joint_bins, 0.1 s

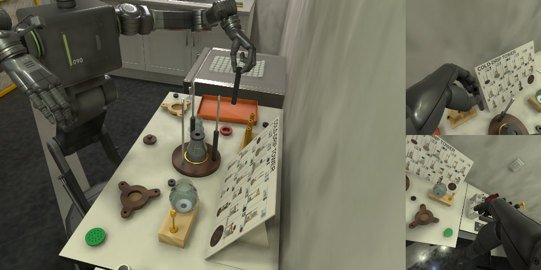R joints 86 68 -51 122 -96 92 -143, 398 -268 409, 0 0 -100, 97 26 0, 96, tips 15 -12 123, 21 106 124, 4 106 125, -13 107 122, -28 104 102. L joints 67 70 -45 108 74 -69 62, 508 317 373, 18 -47 -86, -95 -31 -3, 11, tips 16 -37 125, 23 -64 125, 5 -62 122, -10 -40 66, -21 -39 60. Torso joints 382. Base. Camera 1048 -465 803, -52 60 -61, 73 68 4

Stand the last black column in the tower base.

128 128 128 128 128 128 128 255 128 128 128 128 128 128 128 128 128 128 128 128 128 128 128 136 121 126 134 124 116 139 0 128 128 128 128 128 128 128 128 128 128 128 128 128 128 128 129 128 128 128
